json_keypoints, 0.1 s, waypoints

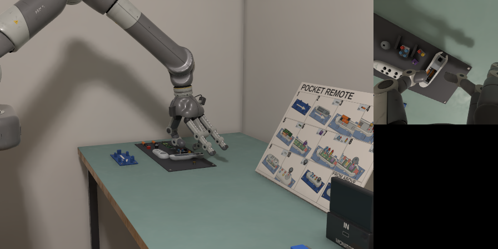R 689 72 44, 11 2 -99, 39 -92 3, 36, tips 0 -31 158, 30 125 157, 0 28 160, -30 125 157. Camera 79 -1279 404, 40 90 -19, 91 -41 -1
{"arm": {"points": [675.3, 69.7, 163.1, 677.9, 97.3, 43.1, 699.4, 46.1, 44.6], "thumb": [0.0, -30.7, 157.8], "index": [30.3, 124.6, 157.2], "middle": [0.0, 28.2, 159.8], "ring": [-30.3, 124.6, 157.2]}}

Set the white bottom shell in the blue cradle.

{"arm": {"points": [677.0, 76.5, 158.0, 692.4, 101.9, 38.4, 692.6, 45.9, 39.6], "thumb": [0.0, -31.0, 157.9], "index": [30.3, 124.9, 157.0], "middle": [0.0, 28.9, 160.1], "ring": [-30.3, 124.9, 157.0]}}
